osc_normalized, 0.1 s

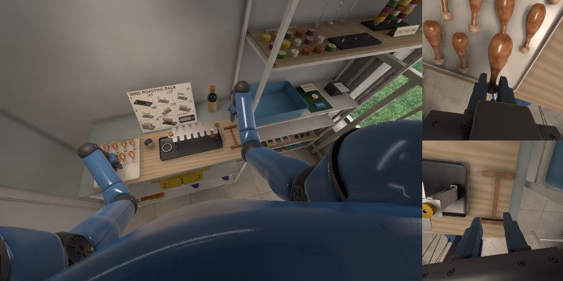R 602 -297 213, 0 0 -100, 27 -96 0, 36. L 494 448 111, 0 0 -100, 20 -98 0, 21. Base. Head -14 60. Camera 96 -15 904, 48 -12 -87, -24 -97 0

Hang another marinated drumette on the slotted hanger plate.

[0.000, 0.000, 0.000, 0.000, 0.000, 0.000, 0.23, 0.028, -0.163, 0.035, -0.001, -0.001, -0.015, 0.59, 0.000, 0.000, 0.000, 0.000, 0.000]
